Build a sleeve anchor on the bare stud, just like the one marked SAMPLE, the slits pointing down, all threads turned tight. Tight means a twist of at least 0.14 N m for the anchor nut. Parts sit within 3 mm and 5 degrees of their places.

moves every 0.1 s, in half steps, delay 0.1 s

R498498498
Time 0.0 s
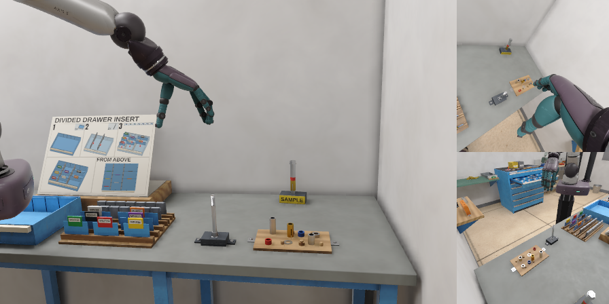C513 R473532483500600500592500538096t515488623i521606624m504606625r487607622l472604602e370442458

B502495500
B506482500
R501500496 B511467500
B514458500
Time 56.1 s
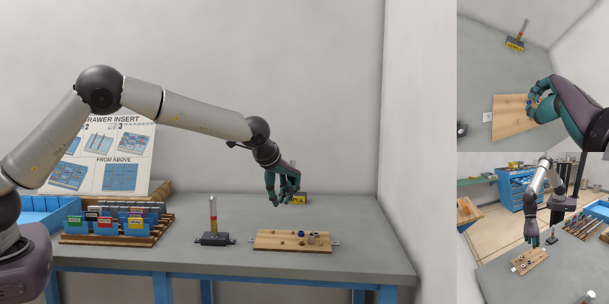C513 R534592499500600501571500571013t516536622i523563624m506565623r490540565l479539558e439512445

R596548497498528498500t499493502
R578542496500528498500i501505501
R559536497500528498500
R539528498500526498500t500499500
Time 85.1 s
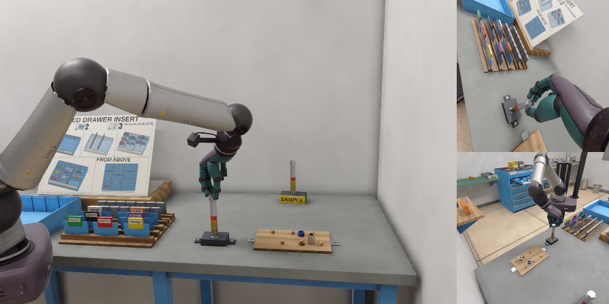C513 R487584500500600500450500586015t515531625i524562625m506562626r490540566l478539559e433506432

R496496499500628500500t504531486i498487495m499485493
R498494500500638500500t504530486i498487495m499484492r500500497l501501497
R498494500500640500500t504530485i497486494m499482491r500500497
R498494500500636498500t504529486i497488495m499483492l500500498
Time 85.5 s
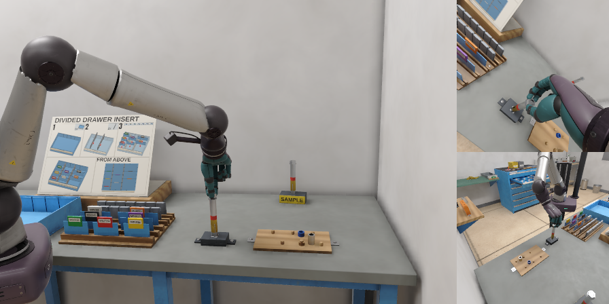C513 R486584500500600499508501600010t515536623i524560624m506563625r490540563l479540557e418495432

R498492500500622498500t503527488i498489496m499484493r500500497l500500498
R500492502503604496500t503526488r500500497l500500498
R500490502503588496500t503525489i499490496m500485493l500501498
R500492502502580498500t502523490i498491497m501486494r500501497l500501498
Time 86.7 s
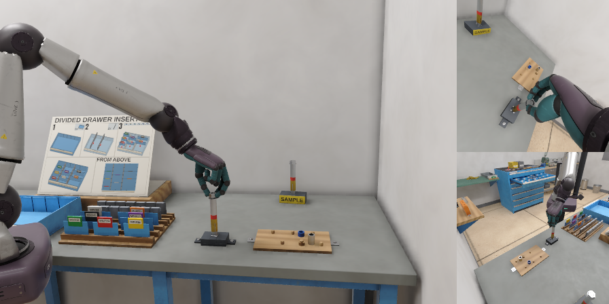C513 R486583501499600501599501484011t514535624i523560624m506562625r490542556l478542551e390487469

R498500498498640500500t503526489i498490497m500484493
R498502498498638500500t502520492i499492497m500488494
R498502498500616502500t501507498i499498499m500496498
R498502498500584502500t500499500i500501500m499501500
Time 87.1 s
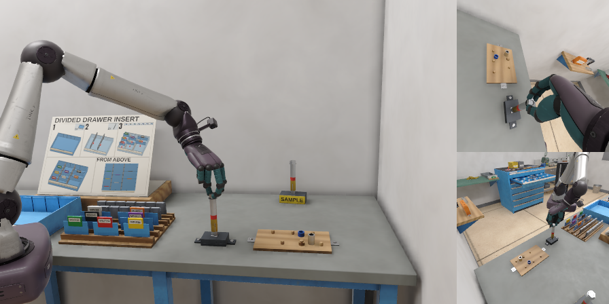C513 R487584501501600500561500421010t515535624i524559624m507563625r490543556l478542551e394495487

R496502497500534502500t500497500i500504500m499503500
R496500497500488502500t500495500i500505500m499505500
R496498499500434500500
R496498499500396500500m500501500
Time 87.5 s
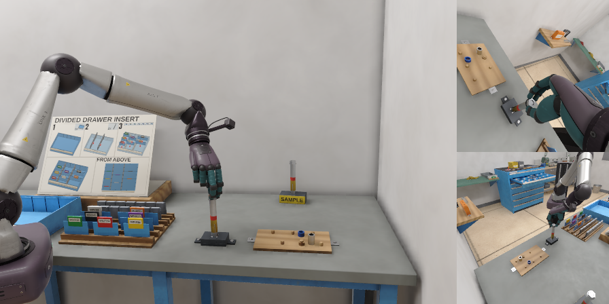C513 R487584501500600500533500406017t514532624i524563624m506566625r490543556l478542551e398501493

R496498499500370500500t500497500r500499502l500499501
R494496499500362500500t501497500i500501501m501499500r500499504l501498503
R496496497500366500500i500502501l501498506
R496494497500374500500t501498501m500501500r500499506l500500504
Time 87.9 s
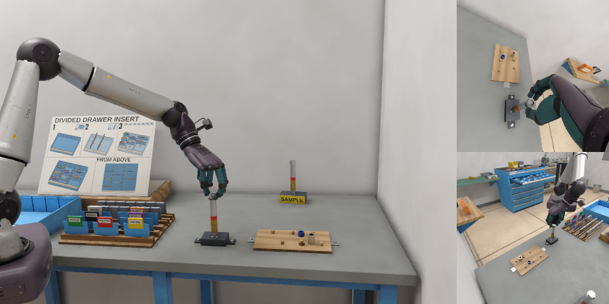C513 R487584501500600500582500443023t514528624i524565624m506567625r490542558l478541552e391491480

R498496498500386498500l500500502
R501494496500402498500i500501500r500499505l500500502
R501494496500414498500t500499500r500500502
R501494496500420498500r500500502
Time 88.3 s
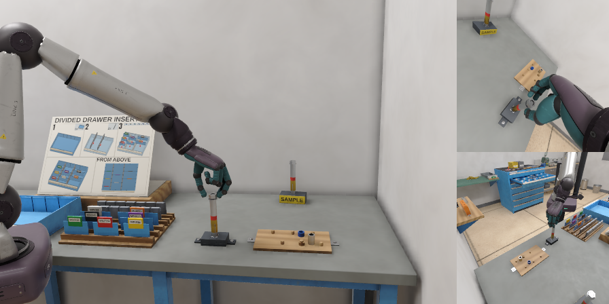C513 R486584501499600500600501506026t515526625i524567625m506568625r490540564l478540557e391486464

R501494494502422498500l500500502
R501496494502422498500r500500501
R501496494502424500500
R499498496502418500500l501499501
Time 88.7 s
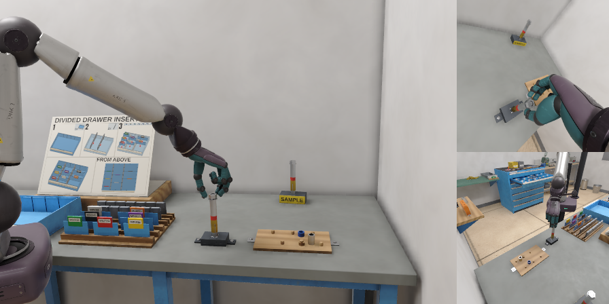C513 R486583501500600499588501548027t515526624i524568625m506568625r490540566l478540559e396485452

R499498496502402500500
R499498496502384500500
R499498496502370500500
R499500496502362500500
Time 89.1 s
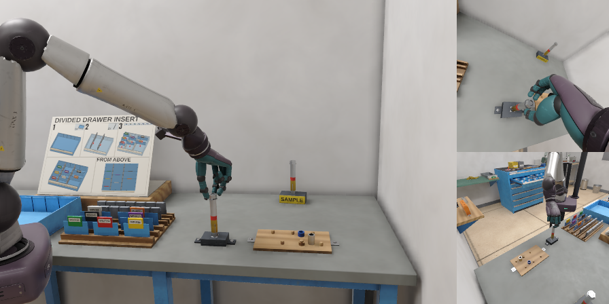C513 R486583500500600498553501585027t515526624i524568625m506568625r490540566l479539560e407488440

R499502496502358500500
R499504494502360500500t500505500i500496500m500496500
R501504496502382502500
R501506496500414502500t500505500i500496500m500496500
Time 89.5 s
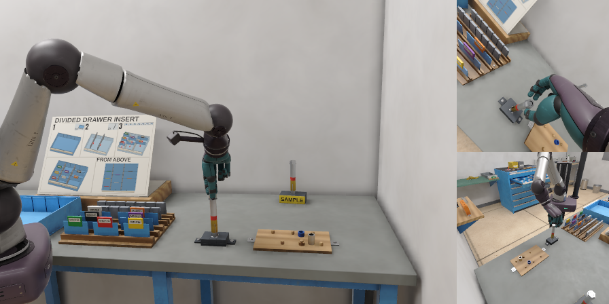C513 R487583500501600500479501598026t515526624i524567625m506567625r490540566l479539560e425500431

R498504498500466502500t500505500i500496500m500495500
R496502497498514502500i500496500
R494498497500566500500t500504499i500498500m500498500
R494498497500604500500t502518493i499493497m500493496r500500498l500500498
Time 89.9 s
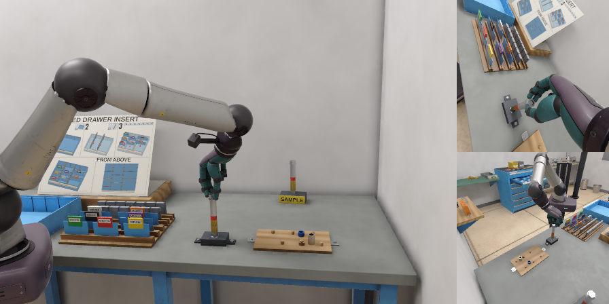C513 R487584500500600500449500586015t515532625i524562625m506562625r490540566l479539560e433506432

R496496499500630500500t504531486i498487495m500486493r500500497
R498496500500640500500i498487495m499484492l501500497
R498494502500642500500t503530486i497487495m499483492r500500497l501501497
R498494502500638498500m499482491r500500497
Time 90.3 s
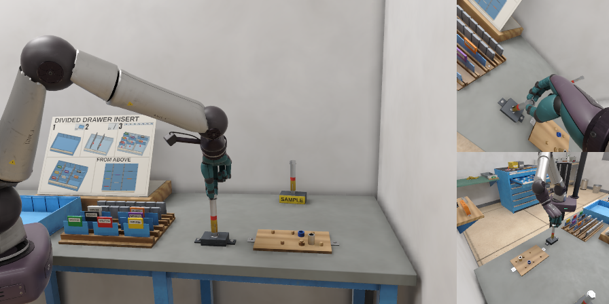C513 R486584500500600499510501600010t516536623i524559624m506563625r490540563l479539558e418495432

R498492502500620498500i497487495r500500497l500500498
R500492500501600496500t503527488i499488495m500483492r500500497l500500498
R500490500501586496500t503525489i499489496m499484493l500500498
R500490502500578498500t502523491i499490497m499485494r500501497l500501498
